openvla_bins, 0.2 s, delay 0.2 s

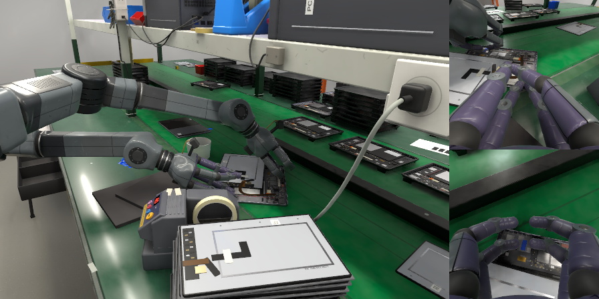R 204 66 1051, 65 67 36, 11 39 -92, 17, tips 22 -18 156, 22 18 156, -22 18 155, -22 -18 155. L 13 102 901, 91 36 18, 2 39 -92, 0, tips 22 -20 173, 22 -34 189, -22 -10 186, -22 10 186. Camera 1239, 1 -92 -39

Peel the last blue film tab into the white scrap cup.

128 128 128 128 128 128 5 128 129 128 128 125 127 128 125 127 128 131 127 128 128 128 128 128 128 0 128 128 128 128 128 128 128 128 128 128 127 128
